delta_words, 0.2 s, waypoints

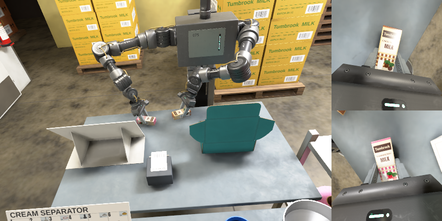R -211 878 1001, 30 95 -8, -26 0 -97, 46. L 28 880 1046, -40 91 -14, -32 0 95, 47. Base. Camera 1685, -6 63 77, 100 9 0

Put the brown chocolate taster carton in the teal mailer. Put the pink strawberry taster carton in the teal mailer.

R right 2 up 35 near 1 tipaway 0 close 3 L right 2 up 38 near 1 tipaway 0 close 4 B500500500
